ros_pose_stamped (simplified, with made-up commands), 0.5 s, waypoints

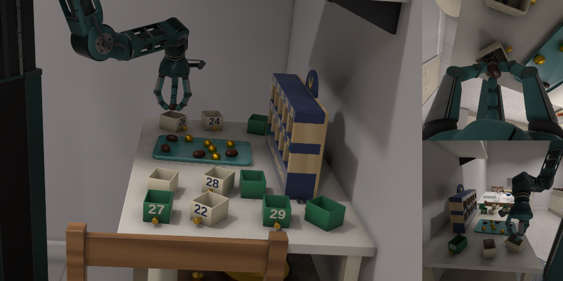R 153 429 78, 0 -1 -100, 47 -89 1, 24, tips 0 -20 152, 18 11 152, -18 10 152. Base. Camera 1025 -971 583, -43 83 -35, 87 48 7
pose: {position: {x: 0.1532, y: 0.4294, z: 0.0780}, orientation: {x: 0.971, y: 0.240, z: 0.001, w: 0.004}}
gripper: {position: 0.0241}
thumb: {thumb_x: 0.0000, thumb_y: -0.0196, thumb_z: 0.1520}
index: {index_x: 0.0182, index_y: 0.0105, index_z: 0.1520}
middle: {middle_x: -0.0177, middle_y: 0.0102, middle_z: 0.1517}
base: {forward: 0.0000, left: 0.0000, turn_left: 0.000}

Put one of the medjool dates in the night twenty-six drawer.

pose: {position: {x: 0.1494, y: 0.4321, z: 0.0778}, orientation: {x: 0.972, y: 0.237, z: 0.000, w: 0.001}}
gripper: {position: 0.0094}
thumb: {thumb_x: 0.0000, thumb_y: -0.0156, thumb_z: 0.1500}
index: {index_x: 0.0119, index_y: 0.0069, index_z: 0.1488}
middle: {middle_x: -0.0125, middle_y: 0.0067, middle_z: 0.1496}
base: {forward: -0.0001, left: 0.0000, turn_left: 0.000}
